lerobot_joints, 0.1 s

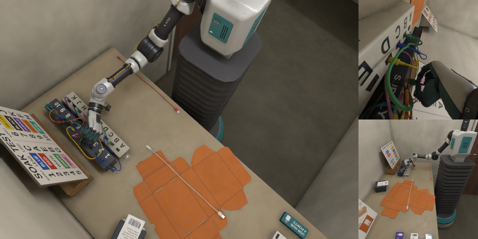R joints 25 14 66 81 -34 -142, 674 -252 927, 93 -18 -33, 23 96 14, 0, tips 17 38 107, 20 52 108, 7 44 66, -10 42 58, -22 41 53. Torso joints 458. Base. Camera 790 218 2041, -38 -15 -91, -58 81 11
{"j1.pos": 24.8, "j2.pos": 13.9, "j3.pos": 66.3, "j4.pos": 80.7, "j5.pos": -34.1, "j6.pos": -142.5, "grip.pos": 0, "thumb_x.pos": 16.5, "thumb_y.pos": 38.3, "thumb_z.pos": 106.5, "index_x.pos": 20.4, "index_y.pos": 51.9, "index_z.pos": 108.1, "middle_x.pos": 6.9, "middle_y.pos": 44.0, "middle_z.pos": 65.6, "ring_x.pos": -9.8, "ring_y.pos": 42.4, "ring_z.pos": 58.1, "little_x.pos": -21.7, "little_y.pos": 40.7, "little_z.pos": 53.0, "t1.pos": 457.8, "forward.pos": 0.0, "left.pos": 0.0, "turn_left.pos": 0.0}

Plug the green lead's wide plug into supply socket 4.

{"j1.pos": 24.7, "j2.pos": 13.8, "j3.pos": 66.0, "j4.pos": 80.8, "j5.pos": -34.1, "j6.pos": -142.6, "grip.pos": 0, "thumb_x.pos": 18.9, "thumb_y.pos": 47.3, "thumb_z.pos": 101.5, "index_x.pos": 21.1, "index_y.pos": 42.9, "index_z.pos": 103.1, "middle_x.pos": 6.9, "middle_y.pos": 45.0, "middle_z.pos": 64.1, "ring_x.pos": -9.8, "ring_y.pos": 42.9, "ring_z.pos": 56.7, "little_x.pos": -21.6, "little_y.pos": 41.8, "little_z.pos": 51.4, "t1.pos": 457.7, "forward.pos": 0.0, "left.pos": 0.1, "turn_left.pos": 0.0}
